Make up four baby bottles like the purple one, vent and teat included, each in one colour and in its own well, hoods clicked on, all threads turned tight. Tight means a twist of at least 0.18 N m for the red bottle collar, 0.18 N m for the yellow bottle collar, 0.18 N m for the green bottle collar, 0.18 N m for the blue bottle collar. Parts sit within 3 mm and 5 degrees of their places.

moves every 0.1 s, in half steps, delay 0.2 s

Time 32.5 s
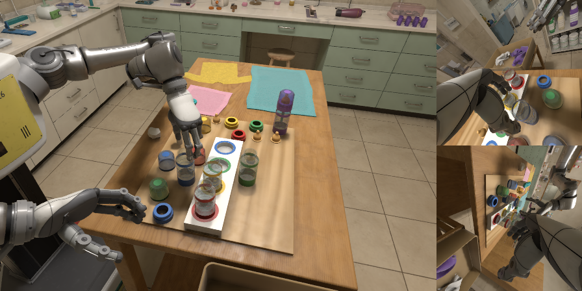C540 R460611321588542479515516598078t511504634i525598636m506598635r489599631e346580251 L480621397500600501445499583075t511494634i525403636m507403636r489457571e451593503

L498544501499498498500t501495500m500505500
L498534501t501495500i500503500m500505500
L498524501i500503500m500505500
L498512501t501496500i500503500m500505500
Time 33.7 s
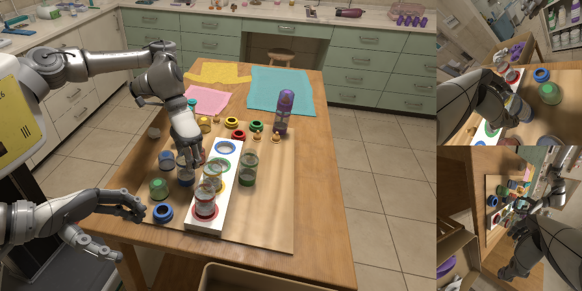C540 R460611321588542479515516598078t511504634i525598636m506598635r489599631e346580251 L480634397500600500444500583051t513484635i525416636m507418636r489457571e450600504

L506450510i500501500m500501500
L523434530t501491499i500504499m500505499r500500499
L540430547t501482497i499506498m500508497r500500497
L555444564t502477496i499510498m500510497
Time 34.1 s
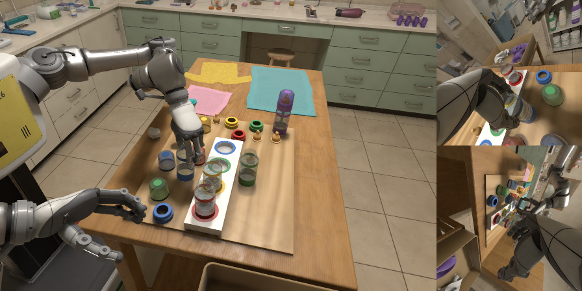C540 R460611321588542479515516598078t511504634i525598636m506598635r489599631e346580251 L482625399500600500444500583049t513484634i526419636m507419636r489457571e449595505

L561464571t501479496i499510498r500500497
L565486576t501479496i499512498m500510498r500500497
L566502577t501479496r500500497
L567516575t501479496r500500497e483500523
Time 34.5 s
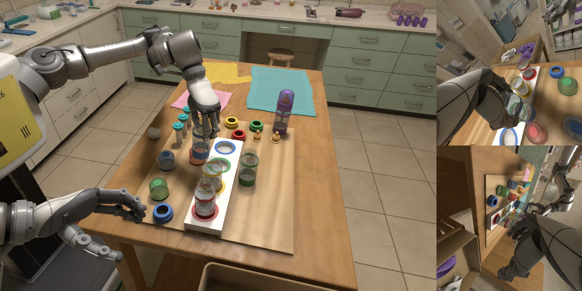C540 R460611321588542479515516598078t511504634i525598636m506598635r489599631e346580251 L495617414500600500444500583046t513482634i526419635m507420635r489457567e445589512

L561528571t501479496r500499497e487504516
L546532553t501479496r500499497e494508508
L527530532t501479496r500499497
L510516515t501479496
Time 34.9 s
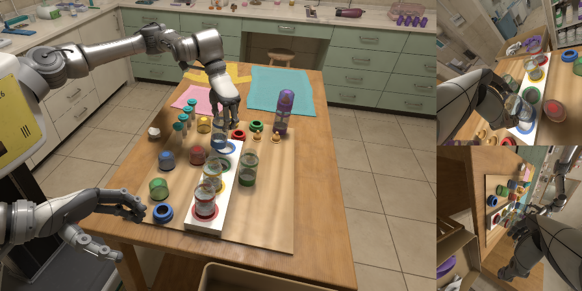C540 R461611321588542479515516598078t511504634i525598636m506598635r489599631e346580251 L508623428500600500444500583046t513482634i526419635m507420635r489456564e441589517

L501504504t501479496r500499498
L497498500t501479496
Lt501479496r500498499
Lt501479496
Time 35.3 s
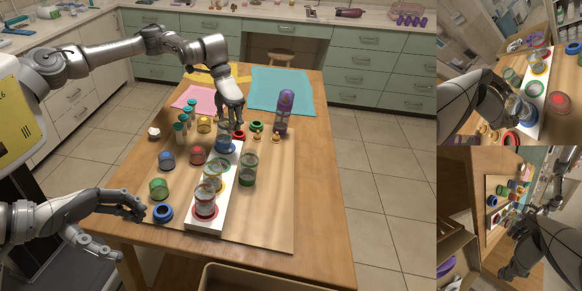C540 R460611321588542479515516598078t511504634i525598636m506598635r489599631e346580251 L510625430500600500444500583046t513482634i526419635m507420635r489455561e441590518

Lt501479496
L496498498t501479496
Lt501479496
Lt501479496
Lt501479496
Lt501479496
Lt501479496
L497498500500500497500t501479496
L497498500503500492500t501479496
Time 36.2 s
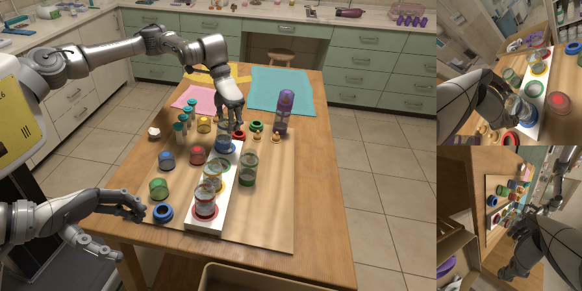C540 R461611321588542479515516598078t511504634i525598636m506598635r489599631e346580251 L510625430500600500444500583046t513482634i526419635m507420635r489454561e441590518

L500498500504502489500t501479496
Lt501479496
L497498500502500499500t501479496
Lt501479496
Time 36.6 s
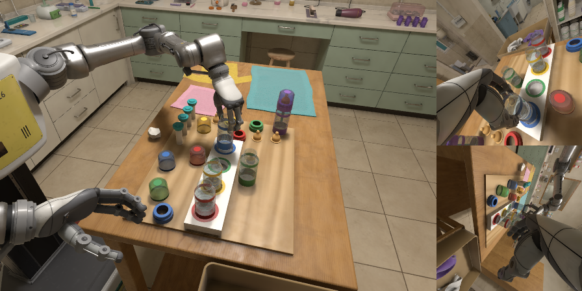C540 R460611321588542479515516598078t511504634i525598636m506598635r489599631e346580251 L510625430506600502445502584046t513482634i526419635m507420635r489454561e440591518

Lt501479496
Lt501479496
L498500501t501479496
L498504501t501479496
L498508501t501479496
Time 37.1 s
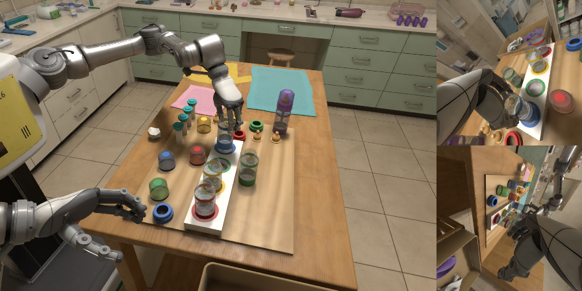C540 R460611321588542479515516598078t511504634i525598636m506598635r489599631e346580251 L510625430506600503445501583046t513482634i526419635m507420635r489454561e440590518

L497510500t501479496
L497510500t501479496
L497508500t501479496
L498508501t501479496
